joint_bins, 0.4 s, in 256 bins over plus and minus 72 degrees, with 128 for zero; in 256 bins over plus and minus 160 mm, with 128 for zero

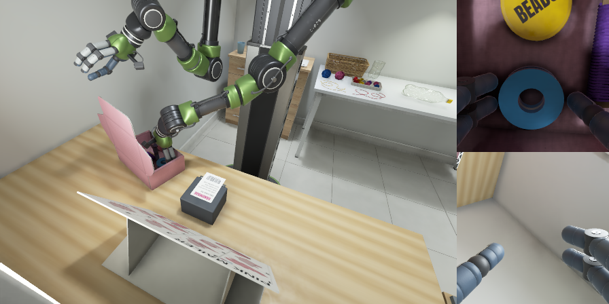R joints 7 -1 136 -33 -105 -30, 535 -369 395, 85 -33 -42, 53 50 68, 52, tips 0 -35 145, 12 34 146, -12 34 147. L joints -49 29 42 40 -50 99, 435 -254 23, 12 -3 -99, -29 -96 0, 63, tips 0 40 145, 12 -39 146, -12 -40 146. Torso joints 706. Base. Camera 910 220 619, -71 -28 -64, -42 90 7

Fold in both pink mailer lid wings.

128 128 128 128 128 128 107 128 128 128 128 128 128 128 128 128 128 119 162 118 108 146 128 128 128 128 128 128 128 128 128 128 128 128 128 128
